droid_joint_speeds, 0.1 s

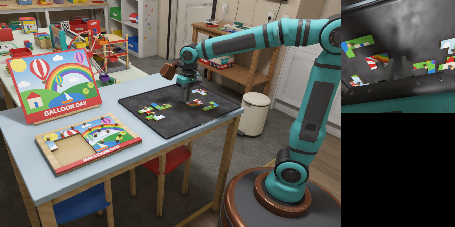R joints -49 -4 116 1 67 27, 408 408 847, 0 1 -100, -38 92 1, 22. Camera -649 838 1422, 82 -28 -50, -29 -96 6

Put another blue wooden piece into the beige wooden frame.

[0.22, -0.06, 0.12, 0.00, -0.06, -0.22, 0.80]
